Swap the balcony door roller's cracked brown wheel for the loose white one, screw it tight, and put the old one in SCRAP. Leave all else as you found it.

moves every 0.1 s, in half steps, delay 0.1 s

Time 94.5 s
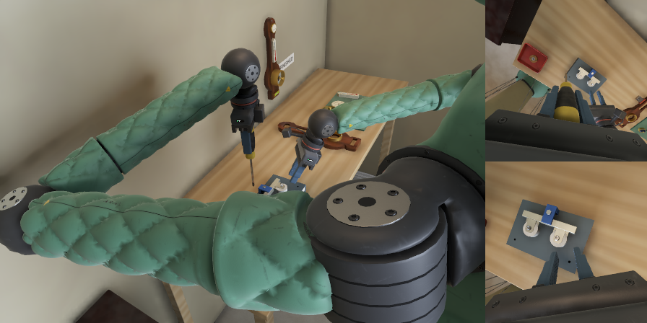C537 R521695475453588493498507600030e672630489 L492636441500600499520501598029e402603356

R518502501503472528500 L554550580
R514502500502478522500 L552550578
R510502498503484516500 L550548577
R506500499502490510500 L544546567
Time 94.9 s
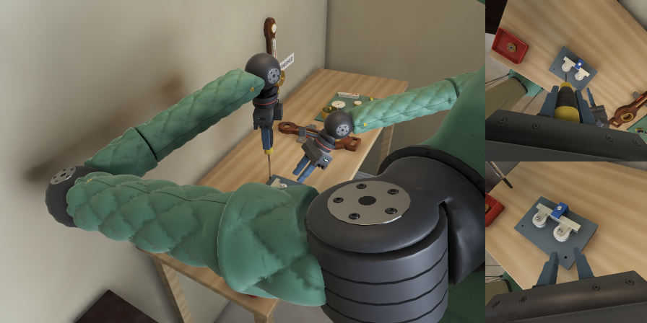C537 R525695476438577483476502597030e683628486 L504647459500600499520501598029e413609374

L531546549
L519546529
L506542511
L500534502502500500500
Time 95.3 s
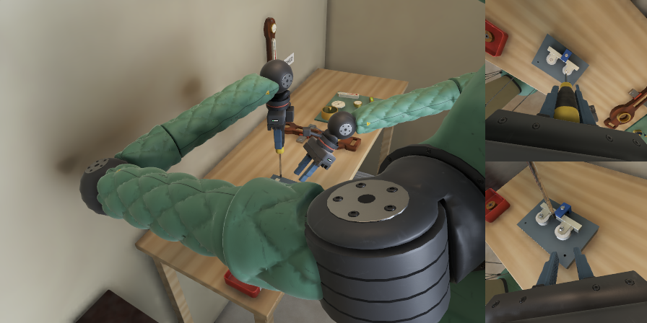C537 R526695476436574481471500596030e685627485 L512658471500600499520501598029e421614384

L500520498
hold
hold
hold
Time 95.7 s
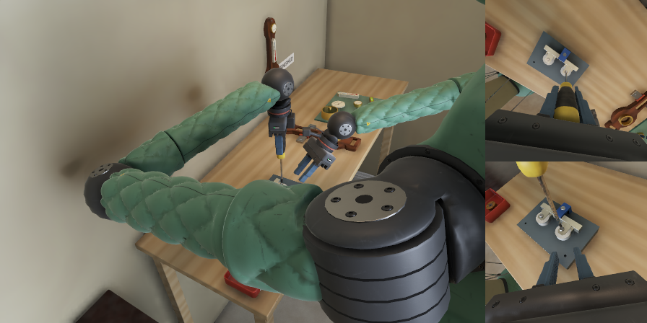C537 R526695476436574481471500596030e685627485 L513663472500600500520500598029e422617384

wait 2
R497502494 L497500496
R495502493 L495500495
L495500495
hold
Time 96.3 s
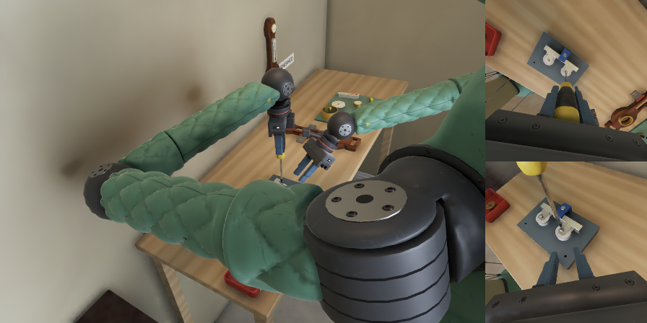C537 R526696476436574481471500596030e684628485 L512663471500600500520500598029e422617384

hold
L502508498500498500500
L502514500
L500516498
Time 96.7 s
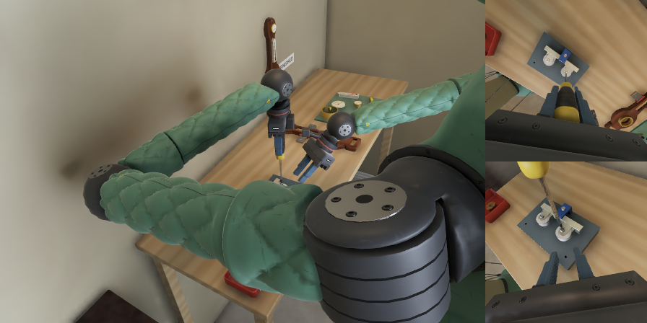C537 R526696476436574481471500596030e684628485 L512664471500600500519500598029e422617383

L500514498500502500500
L499510496500520500500
L499506496502540500500
L500506498500548500500
